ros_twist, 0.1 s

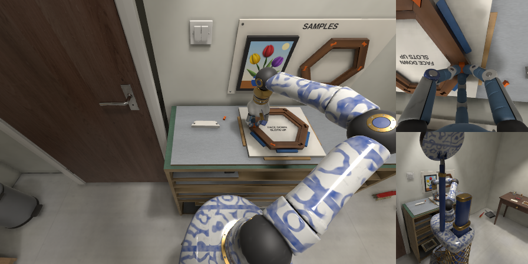R 541 -110 67, 7 -10 -99, 51 86 -5, 5, tips 0 -11 146, 9 5 146, -8 5 146. Base. Head 0 52. Camera 16 151 662, 62 0 -78, 0 -100 0

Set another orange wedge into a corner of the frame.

twist: {linear: {x: -0.011, y: 0.002, z: -0.004}, angular: {x: 0.09, y: 0.09, z: 0.00}}
gripper: {position: 0.000}
thumb: {thumb_x: 0.000, thumb_y: 0.000, thumb_z: 0.000}
index: {index_x: 0.000, index_y: 0.000, index_z: 0.000}
middle: {middle_x: 0.000, middle_y: 0.000, middle_z: 0.000}
cmd_vel: {linear: {x: 0.000, y: 0.000}, angular: {z: 0.00}}
head: {pan: 0.00, tilt: 0.00}
